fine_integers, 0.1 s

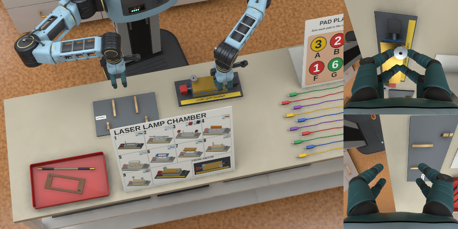R 350 -200 937, 0 0 -100, 98 -21 0, 70, tips 19 -43 131, 19 43 131, -19 43 131, -19 -43 131. L 502 159 891, 0 0 -100, 99 -12 0, 21, tips 18 19 130, 19 -19 131, -19 -7 127, -19 4 126. Base. Camera 1239 -310 2625, -36 13 -92, 36 93 -1
35007,-20023,93705,24437,19740,53,7005,1855,-4294,13073,1857,4331,13105,-1857,4311,13099,-1857,-4280,13105,50201,15868,89083,23442,20881,-47,2147,1822,1877,13019,1857,-1890,13099,-1857,-738,12704,-1857,390,12634,0,0,0

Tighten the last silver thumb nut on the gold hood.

35028,-19995,93694,24426,19732,32,7009,1855,-4324,13070,1857,4324,13104,-1857,4278,13099,-1857,-4380,13099,49171,16480,89138,28981,12114,-69,646,1834,467,12498,1857,612,11999,-1857,287,12193,-1857,-623,12092,9,12,4
